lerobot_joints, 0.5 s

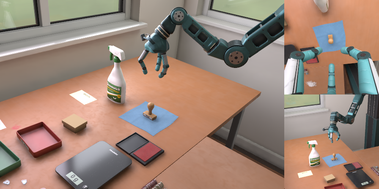R joints -28 33 90 15 -86 160, 522 271 229, 0 0 -100, -62 -79 0, 59, tips 0 -38 152, 32 19 153, -32 19 153. Torso joints 730. Camera -121 1094 703, 56 -66 -49, -73 -68 7
{"j1.pos": -28.3, "j2.pos": 32.8, "j3.pos": 90.3, "j4.pos": 15.0, "j5.pos": -85.7, "j6.pos": 160.5, "grip.pos": 40, "thumb_x.pos": 0.0, "thumb_y.pos": -37.8, "thumb_z.pos": 152.2, "index_x.pos": 32.5, "index_y.pos": 18.7, "index_z.pos": 152.7, "middle_x.pos": -32.4, "middle_y.pos": 18.7, "middle_z.pos": 152.7, "t1.pos": 730.1}

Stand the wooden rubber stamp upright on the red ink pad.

{"j1.pos": -28.3, "j2.pos": 33.1, "j3.pos": 90.9, "j4.pos": 15.1, "j5.pos": -86.4, "j6.pos": 160.6, "grip.pos": 40, "thumb_x.pos": 0.0, "thumb_y.pos": -38.1, "thumb_z.pos": 152.3, "index_x.pos": 32.8, "index_y.pos": 18.8, "index_z.pos": 152.7, "middle_x.pos": -32.8, "middle_y.pos": 18.8, "middle_z.pos": 152.7, "t1.pos": 679.3}
